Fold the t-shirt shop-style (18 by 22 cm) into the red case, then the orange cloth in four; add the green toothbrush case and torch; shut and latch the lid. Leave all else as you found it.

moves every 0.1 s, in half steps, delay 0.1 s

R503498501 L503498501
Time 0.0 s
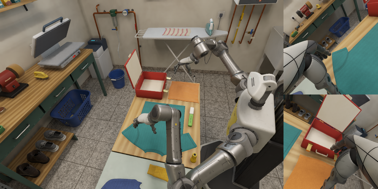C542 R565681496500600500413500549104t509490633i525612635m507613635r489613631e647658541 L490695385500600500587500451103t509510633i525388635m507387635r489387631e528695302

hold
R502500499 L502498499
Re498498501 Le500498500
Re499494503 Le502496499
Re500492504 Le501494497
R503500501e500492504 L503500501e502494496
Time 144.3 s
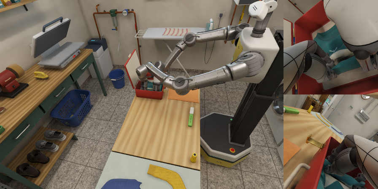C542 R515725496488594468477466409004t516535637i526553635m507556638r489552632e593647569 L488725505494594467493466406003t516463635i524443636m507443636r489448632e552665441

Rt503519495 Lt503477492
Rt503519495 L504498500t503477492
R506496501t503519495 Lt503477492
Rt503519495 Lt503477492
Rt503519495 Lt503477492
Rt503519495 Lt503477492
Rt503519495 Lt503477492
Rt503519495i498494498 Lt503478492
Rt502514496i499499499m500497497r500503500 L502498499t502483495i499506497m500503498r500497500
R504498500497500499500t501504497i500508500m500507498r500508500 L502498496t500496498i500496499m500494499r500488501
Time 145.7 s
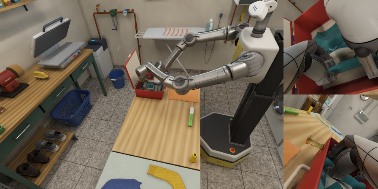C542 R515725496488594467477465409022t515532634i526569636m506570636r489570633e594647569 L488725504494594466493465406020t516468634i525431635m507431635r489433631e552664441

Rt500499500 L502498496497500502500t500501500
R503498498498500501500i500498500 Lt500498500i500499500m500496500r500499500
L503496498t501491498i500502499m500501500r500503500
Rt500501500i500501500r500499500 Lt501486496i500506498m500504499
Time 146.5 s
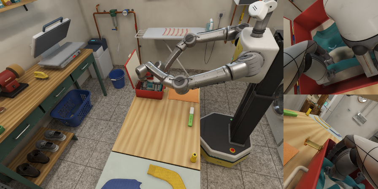C542 R514723495487592464478462410015t516537633i525568635m507568635r489567631e594648570 L487724503494593463494462408007t518455631i524434634m506431634r489432631e552663441

R504466502t499500500i500500501r500498500e497482502 L503464501t499502501i500500501m500500501
R504466502t498491502i500504501m500503500r500505500e497476499 L504466502t498504502i500499501r500502500
R503468505e497478499 L505468504t499504502
R503468508502500499500i500502500e498480501 L504468507503500501500t499503501i501499500r500502500
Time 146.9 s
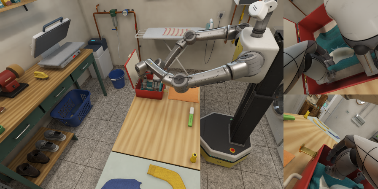C542 R514716495486592463478460411019t516535634i525569635m507569635r489568631e594643572 L487717503493592461493461408011t517459632i524433635m506430635r489434631e551660441

R504468510e499480503 L506466513t498508502i501498501m500500501r500496500
R506468510502500499500 L505468516503500501500t498509501i501497501m500499501r500494500
R506474510502500499500 L505472516502500499500r500495500
R504480510502500499500 L506480513502500499500
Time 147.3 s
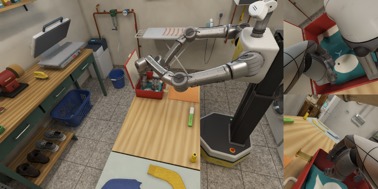C542 R514710497487592464478462410024t515531634i525571635m507571635r489571631e594637574 L487711506493593463494463407021t516467634i525430636m506430635r489430631e550658441

R503488505
R504496502 L504496502
hold
hold
hold
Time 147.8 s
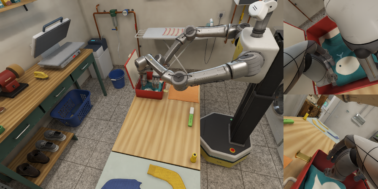C542 R515709498487593464477462410024t515531634i525571635m507571635r489571631e594634575 L488709507494593464493463407023t515469634i525430636m506430635r489429631e550656443

hold
L504496500
L506496501
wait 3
R504498510504500500500 L505498508503502501500
R504500521507500500500 L508500516507504500500
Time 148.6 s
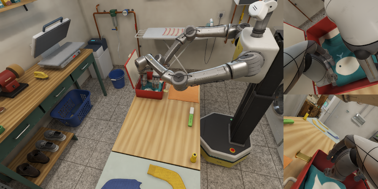C542 R515709498488593465477463410024t515531634i525571635m507571635r489571631e594635575 L488709507493593464493463407023t515469634i525430636m506430635r489429631e550656443

R506502532511500498500 L512502526511506498500
R506504539514500496500 L513504532513508499500
R505506542514502496500 L514506536514508500500
R505508542514502496500 L512510535516510499500
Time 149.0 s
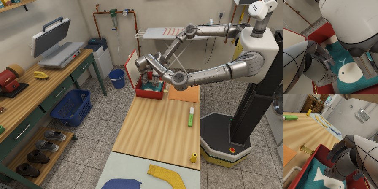C542 R515710504489595471477470408024t515531634i525571635m507571635r489571631e594631575 L489710512493595471489470405023t515469634i525430636m506430635r489429631e550658444

R505510542516500495500 L511510536516510499500
R507512541517500497500 L511510536514508500500
R507512538515500498500 L512512537514506500500
R507512541515500498500 L509514537516506499500
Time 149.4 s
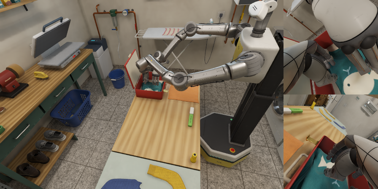C542 R516713514492598483475482405024t515531634i525571635m507571635r489571631e594627576 L491713522492598483482482403023t515469634i525430636m506430635r489429631e552661447

R508516542515500498500 L508516540516504499500
R508518542515500498500e500508500 L510518541515502498500
R507522538515502498500e500522504 L509520537515500498500
R506524529515502498500e498526501 L506524529514500500500
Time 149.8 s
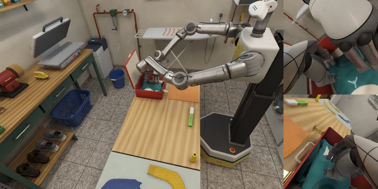C542 R517717523493600494475492403024t515531634i525571635m507571635r489571631e594625576 L492717531493600494480493402023t515469634i525430636m506430635r489429631e553663451

R506530517511500498500e495536496 L505532516510500501500
R504532507506500498500e496542490 L507532507507500500500e505506516
R506536501503500498500 L506532501504500500500e505512516
R503522501503500501500 L502522499
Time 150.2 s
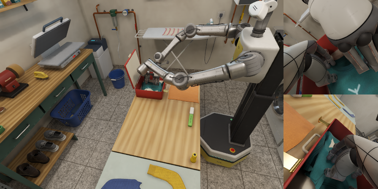C542 R517724527495600501474499403024t515531634i525571635m507571635r489571631e595631577 L493724534493600501480500402023t515469634i525430636m506430635r489429631e555666454

R504514500
L504502500
hold
hold
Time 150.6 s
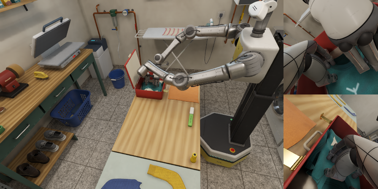C542 R517727527495600501475500403024t515531634i525571635m507571635r489571631e594633576 L493727534493600502479500402023t515469634i525430636m506430635r489429631e556668455

hold
R503500501 L504500500
R503504501499500498500 L504502500
R503506501 L504504500501500497500
R503506501501500497500 L505506497
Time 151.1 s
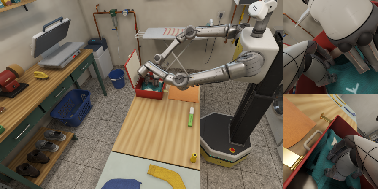C542 R517728527495600501474500403024t515531634i525571635m507571635r489571631e594634576 L493728534494600502479500402023t515469634i525430636m506430635r489429631e556668455

R509504499 L508502497499500498500
R512500497499500498500 L512498497
R513496499 L515496498
R515498498 L517498497
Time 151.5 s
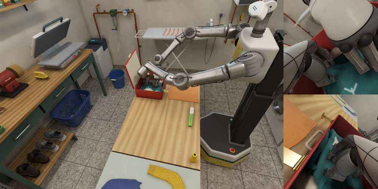C542 R518728527497600501474500403024t515531634i525570635m507571635r489571631e594635576 L494728534495600501479500402023t515469634i525430636m506430635r489429631e556668455

R513498499 L514498496
R513498499 L514498496501500497500
R513496499499500498500 L515498498
R513498499 L513498499
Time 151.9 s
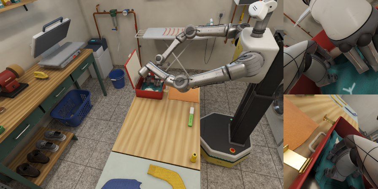C542 R521728527497600501475500403024t515531634i525570635m507571635r489571631e595633578 L496728534496600501480501402023t515469634i525430636m506430635r489429631e556670452

R513498499 L512498497
R512498497 L512496497
L511496498
hold
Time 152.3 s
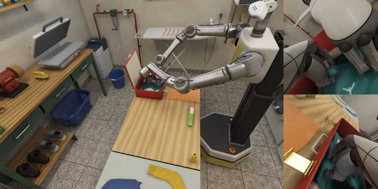C542 R523728526498600500475500403024t515531634i525570635m507571635r489571631e595632579 L498728533496600501480501402023t515469634i525430636m506430635r489429631e556672450

R504498502
hold
hold
hold
R503482501t499496500i500504500m500504500r500504500 L504484500t499503500i500497500m500497500r500497500
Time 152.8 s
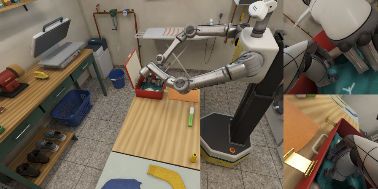C542 R523728526498600500475500403024t515531634i525570635m507571635r489571631e595632579 L498728533496600502479501402023t515469634i525430636m506430635r489429631e556672450

R503462501t499493500i500507501m500507501r500507500 L505470497t499506500i500493500m500493500r500493500
R502440499t498490500i500510501m500510501r500510500 L506458494t498509500i500490500m500490500r500491500
R502428499502502499500t498490500i500511500m500510500r500511500 L506456491500498500500t498511500i500489500m500489500r500490500
R508426502500510500500t499491500i500509500m500509500r500509500 L506464491499486498500t498511500i500489500m500489500r500489500
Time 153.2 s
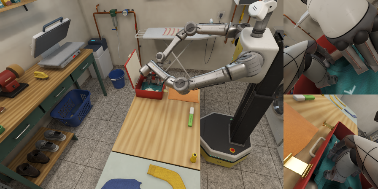C542 R523722526498600500475500403038t514524634i525577636m507578636r489578631e596626580 L499724533496600502479501402035t514475634i525423636m506423635r489422631e556671447

R515430505499518503500 L508478490499474498500t498511500i500490500m500490500r500489500
R526434507499522503500 L510486489500468500500t498511500i500490500m500490500r500489500
R533438507499524503500 L512488490503466501500t498511500i500489500m500489500r500489500
R537448510499524503500 L512490490503464501500t498511500i500489500m500489500r500489500
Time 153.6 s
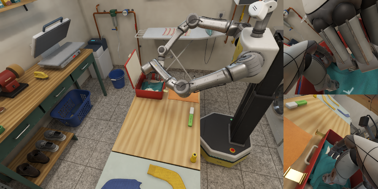C542 R525707527496600501464500407055t513515634i525586636m507586636r489587631e600612585 L500718531497600500495500400063t512489634i525409636m506409636r489408631e556673440

R539460509499524503500 L512492493502464499500t498511500i500489500m500489500r500490500
R539472509500528500500 L508494497502464499500t498511500i500490500m500489500r500490500
R538478507499532498500 L507496500502466499500t498510499i499493500m500489500r500490500
R538482507497536499500 L507496500500466500500i500493499r500492500
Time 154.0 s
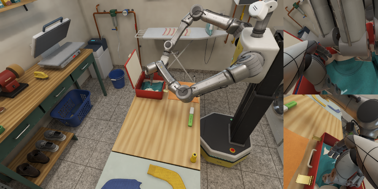C542 R533698529495600502447499415055t513515634i525586636m507587636r489587631e606599590 L501717529497600501522502402092t510504634i525394636m506395636r489395632e558678434

R540484508497536499500 L508498497499464498500i500496499e507512500
R544486506499534498500 L507496500499464498500
R544488506500534500500 L504496500499466498500
R542492507500536500500 L506498501500466500500
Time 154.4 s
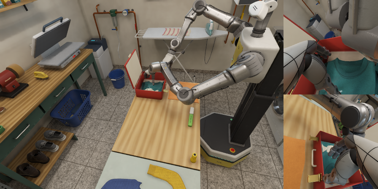C542 R541695530496600501426498432055t513515634i525586636m507587636r489587631e612590593 L502716529498600500547501412103t509510633i525388635m506388636r489387632e560681433

R541494505499536498500 L506498501500464500500
R539496502499534498500 L507498503501466497500
R536496501499534498500 L504498502501468497500
R536498501499534498500 L502500503499470498500
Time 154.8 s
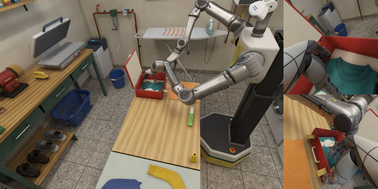C542 R549694531497600501411497454055t513515634i525586636m507587636r489587631e615584592 L503716529500600500568500426103t509510633i525388635m506388636r489387632e562685435

R534500502499536498500 L502500503499470498500
R533500500502536499500e497498495 L500500504499470498500
R533500500502534499500e494508499 L500500507501472497500
R533504500501534497500e493512500 L500502507501472497500
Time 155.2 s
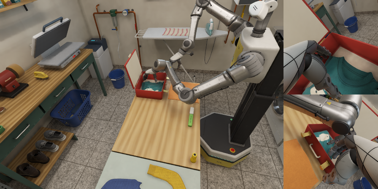C542 R556694532498600500402498479055t513515634i525586636m507587636r489587631e615582591 L503716530502600501583499444103t509510633i525388635m506388636r489387632e564688440

R531504500499534498500 L498502508499472498500
R529506498501536497500 L498502508499472498500
R528506496501534497500 L498502508501472497500
R524506497502528499500 L497502507499478498500
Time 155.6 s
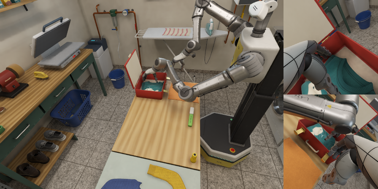C542 R562695532499600500400499505055t513515634i525586636m507587636r489587631e614583590 L502717532504600501592497462103t509510633i525388635m506388636r489387632e566689446

R518506498500520500500 L499502506500484500500
R509502499500510500500 L499500503
L501500502500498500500
hold
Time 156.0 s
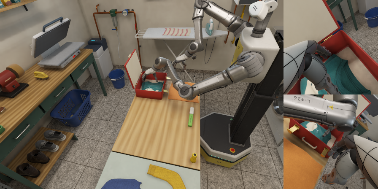C542 R566696532500600500402500520055t513515634i525586636m507587636r489587631e612584587 L502718533505600502597496474103t509510633i525388635m506388636r489387632e566689450

hold
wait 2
R501500497
L501498497
hold
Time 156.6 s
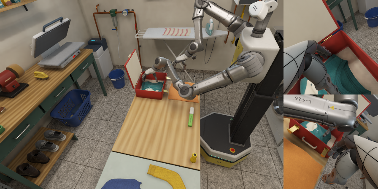C542 R566696532500600500402500520055t513515634i525586636m507587636r489587631e612584587 L501718533505600502596496474103t509510633i525388635m506388636r489387632e566689450

hold
hold
L500502500
L497510499
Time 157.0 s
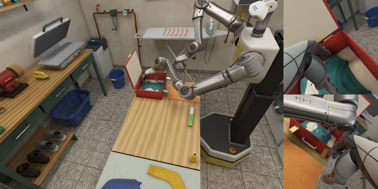C542 R565696531500600500402500520055t513515634i525586636m507587636r489587631e612584586 L501718533505600502596496474103t509510633i525388635m506388636r489387632e566689450

L497518499
L496522498
L498524497
L499526498
